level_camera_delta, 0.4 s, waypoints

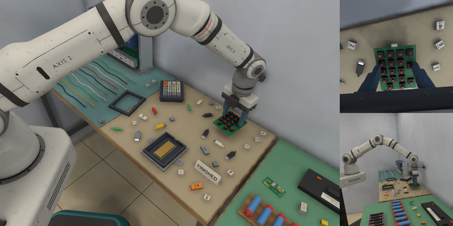R 253 600 610, 0 100 0, 65 0 -76, 60. Base. Camera 1479, 3 69 72, 100 -4 0

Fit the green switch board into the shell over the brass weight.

R352485431500490500492
